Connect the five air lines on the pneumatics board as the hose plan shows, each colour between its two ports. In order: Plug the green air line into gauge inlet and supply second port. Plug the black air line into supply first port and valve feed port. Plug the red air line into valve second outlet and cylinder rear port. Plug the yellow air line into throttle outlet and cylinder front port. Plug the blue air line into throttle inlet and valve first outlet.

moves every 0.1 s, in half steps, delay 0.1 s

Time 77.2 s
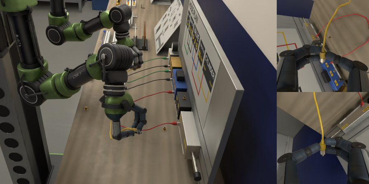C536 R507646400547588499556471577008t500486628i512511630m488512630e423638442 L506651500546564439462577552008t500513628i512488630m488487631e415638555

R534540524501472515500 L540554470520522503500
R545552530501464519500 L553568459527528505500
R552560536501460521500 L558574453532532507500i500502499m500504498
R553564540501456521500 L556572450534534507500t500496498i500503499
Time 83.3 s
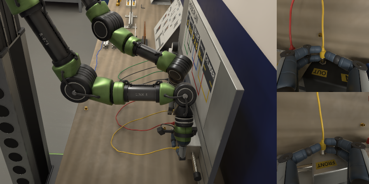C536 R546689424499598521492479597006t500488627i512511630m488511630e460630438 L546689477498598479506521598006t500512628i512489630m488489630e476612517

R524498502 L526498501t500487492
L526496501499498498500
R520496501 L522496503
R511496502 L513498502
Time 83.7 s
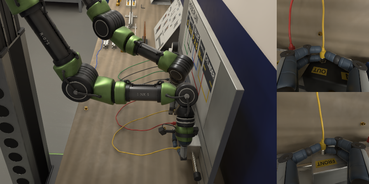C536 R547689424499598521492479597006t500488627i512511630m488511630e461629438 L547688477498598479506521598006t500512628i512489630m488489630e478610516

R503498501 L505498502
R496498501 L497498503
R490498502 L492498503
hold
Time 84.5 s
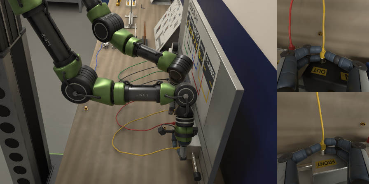C536 R547689424500598521491479597006t500488627i512511630m488511630e459631438 L547688477499598479506521598006t500512628i512489630m488488630e475614518

R499498503t500505497i500496498m500496498 L499498503t500490493i500508495m500508495
R499496503t500499500i500501500m500500501 L501498502t500498498i500501498m500501498
R499494503t500498500i500502500m500502500 L499496503t500506501i500494500m500495500
R498488501t500497500i500503500m500503500 L499488504t500508502i500493501m500494501
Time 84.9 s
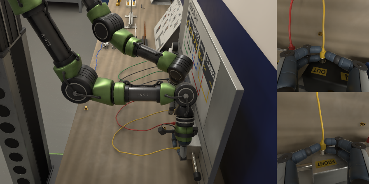C536 R546689424500598521492479597009t500486628i512512630m488512631e459630438 L547689477498598479506521598008t500513628i512488630m488487630e475613518

R497478499t500497500i500504500m500504500 L498478507t500508502i500493501m500494501
R489466504501502497500t500497500m500504500 L492468518497498499500t500504501
R476456515505506496500i500504501m500504500 L481460535496492499500t500501500i500498500m500498500
R461456550515516495500t500498501 L468466569487482498500
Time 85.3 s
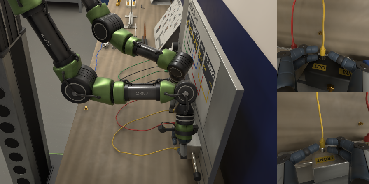C536 R546685424500598521492479597016t500483628i512516630m488516631e459630438 L546685478499598479505521598022t500520630i512481631m488481631e474614518

R449462587524526491500 L459476602478472499500
R441472617531534491500 L449488627471466498500
R435478632533538492500t500499501i500501500 L442492638467462497500m500501500
R430480634535538496500 L433490637466460495500
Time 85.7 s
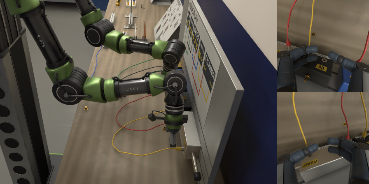C536 R539680436508595532503468595020t500481629i512518631m488518631e451634440 L541682492504595469492531595022t500520630i512481631m488481631e465625530

R427480633535540498500 L425482634466460495500
R432482634537540501500 L422476631470460494500
R442486638535540502500 L425474632475460494500
R463494643530538506500 L437480636483460495500
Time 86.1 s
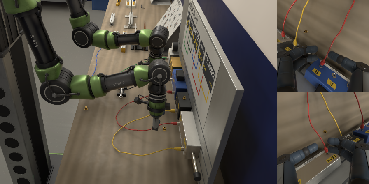C536 R529677457518587545522452585021t500481629i512518631m488518631e439637443 L530679512515588455475548584022t500520630i512481631m488482631e447634545

R484502649526538507500 L452488641490460497500
R502510651522536509500 L470502645500462500500
R511516653518534508500 L481512647505462502500
R509520652514534510500 L485520646508462505500
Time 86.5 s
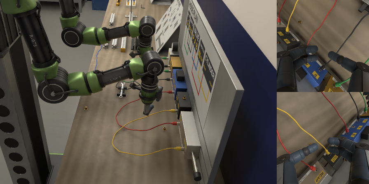C536 R526678482525581552541442571021t500481629i512518631m488518631e437637446 L523678536526585455457552574022t500520630i512481631m488482631e431638552

R503522654512534510500 L483522647511462507500
R492522652509534514500 L474524646512464509500
R481524652508534516500 L467524644512464509500
R468524650506534517500 L459524643512464510500
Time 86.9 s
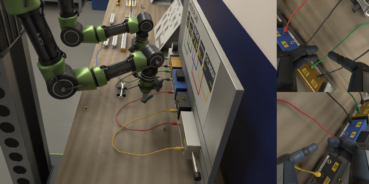C536 R527681502529580552554442560021t500481629i512518631m488518631e440636450 L521681556531588464443548567022t500520630i512481631m488482631e429638554

R456526648505534519500 L453524639512462510500
R443526642501536521500 L444522638512462510500
R432526635497536522500 L435522632510462511500
R420526629496534523500 L428522629510462511500
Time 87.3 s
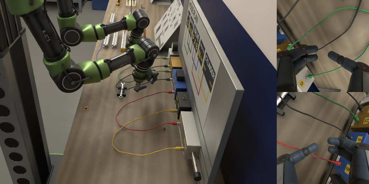C536 R520685524530583547570447548021t500481629i512518631m488518631e444634457 L514685578532591475429541557022t500520630i512481631m488482631e428638555

R410526622492534524500 L419522623509462512500
R399526614490532525500 L412522620509462514500
R392524606488532526500 L405520613509462514500
R381524595484532525500 L396520606507462514500
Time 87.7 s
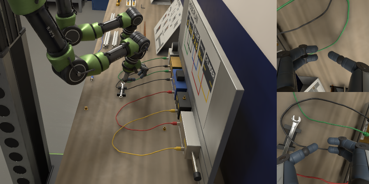C536 R507689543528588538583458536021t500481629i512518631m488518631e445632465 L502689597530594484416534543022t500520630i512481631m488482631e425638555

R374522586481532524500 L390520600507462514500
R366520577479530523500 L384520591505462515500
R363518567477530523500 L378518585505462515500
R357516558474528522500 L372518576504460516500
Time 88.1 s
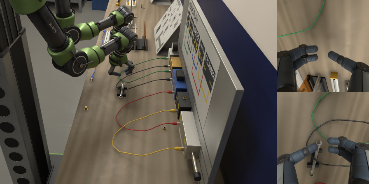C536 R485693557521595522594474524021t500481629i512518631m488518631e443629476 L483692614525597493406526524022t500520630i512481631m488482631e423638554

R358512548473528520500 L372518568504462516500
R371508537475524518500 L383516553503466514500
R392504525478518515500 L400512541502472512500
R420502514483514511500 L424508526502478510500
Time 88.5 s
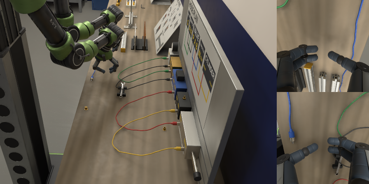C536 R465695563514599506598485513021t500481629i512518631m488518631e440627483 L465695624519598498402519506022t500520630i512481631m488482631e421638553

R445500507 L449504517501484508500
R467502502493506505500 L469502507
R483500500 L484500504
hold
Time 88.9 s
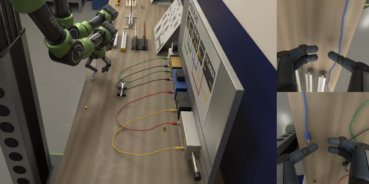C536 R459696564511599501599489510021t500481629i512518631m488518631e438626485 L458696626516599500401516500022t500520630i512481631m488482631e421638553

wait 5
R499498496 L499498496
hold
hold
R499500496
hold
hold
B496500500
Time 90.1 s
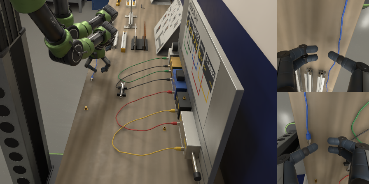C536 R458696564511599501599489510021t500481629i512518631m488518631e438626486 L458696626516599500401516499022t500520630i512481631m488482631e421638553

B484500500
B472500500
R490496497 B469500500
L489494498 B478500500
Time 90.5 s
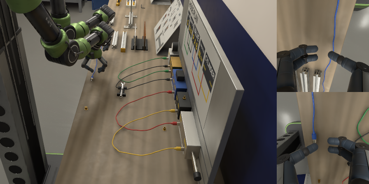C536 R450696564510599501599490510021t500481629i512518631m488518631e429626485 L449696626515599500401515499022t500520630i512481631m488482631e412638552

hold
hold
hold
hold
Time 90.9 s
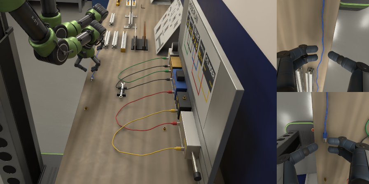C536 R447696564511599501599489510021t500481629i512518631m488518631e427626486 L447696626516599500401516499022t500520630i512481631m488482631e410638553

hold
hold
hold
hold
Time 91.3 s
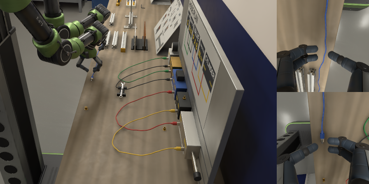C536 R447696564511599501599489510021t500481629i512518631m488518631e427626485 L447696626516599500401516499022t500520630i512481631m488482631e410638552

hold
hold
hold
hold
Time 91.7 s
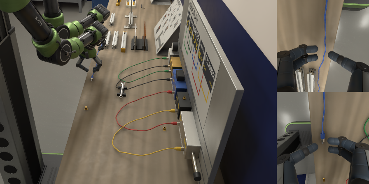C536 R448696564510599501599490510021t500481629i512518631m488518631e427626485 L447696626515599500401515499022t500520630i512481631m488482631e410638553

hold
R497506499501502502500t500498500i500502500m500502500
R501518502500506506500
R504532505500512513500m500502500
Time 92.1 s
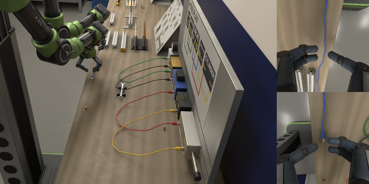C536 R447697564510600501599490509023t500479630i512520631m488519631e428626486 L447696626516599500401516499022t500520630i512481631m488482631e410638553

R505540507501516515500
R504538505501516515500
R503534501500514513500
R500528500
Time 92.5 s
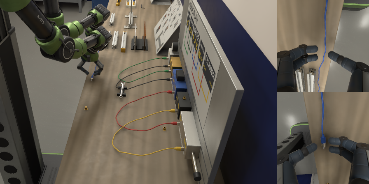C536 R448702565502600500600498501025t500479630i512520631m488520631e431624489 L447696626516599500401516499022t500520630i512481631m488482631e410638553

R499528498
R499526498
R499520498
R500514500
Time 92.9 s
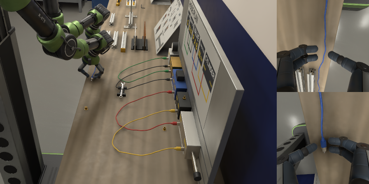C536 R448707565500600500600500499025t500479630i512520631m488520631e432622491 L447696626516599500401516499022t500520630i512481631m488482631e410638553

R499510498
hold
hold
hold
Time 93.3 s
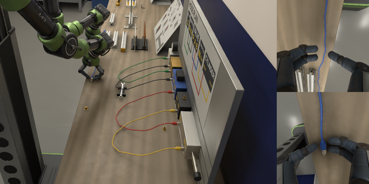C536 R448708565500600500600500499024t500479629i512520631m488520631e432622491 L447696626516599500401516499022t500520630i512481631m488482631e410638553

hold
Rt500505500i500495500m500495500
R497498499
Rt500505500i500495500m500495500
R497500499t500505500i500495500m500495500
Rt500505500i500495500m500495500
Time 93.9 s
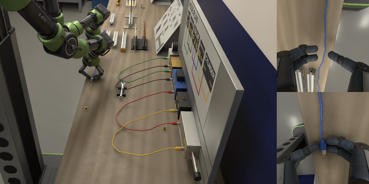C536 R448708565500600500600500499015t500484629i512515631m488515631e432622491 L447696626516599500401516499022t500520630i512481631m488482631e410638553

Rt500505500i500495500m500495500
Rt500499501i500495500m500500499
Rt500502498i500498498m500498498
R499502498t500505497i500497497m500496497
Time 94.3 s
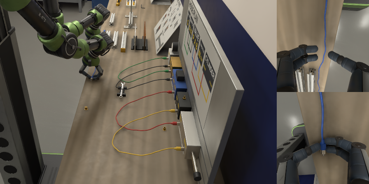C536 R448708565500600500600500499009t500486630i512512632m488513631e432622491 L447696626516599500401516499022t500520630i512481631m488482631e410638553

Rt500508495i500496496m500494497
Rt500506497i500496498m500495498
hold
hold
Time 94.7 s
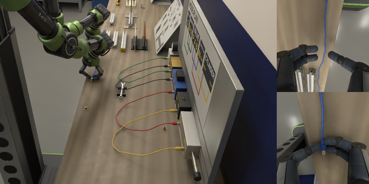C536 R448708565500600500600500499008t500488628i512512630m488513630e432622491 L447696626516599500401516499022t500520630i512481631m488482631e410638553

hold
R499498498
R497494499
R497486497
R499476496m500495498
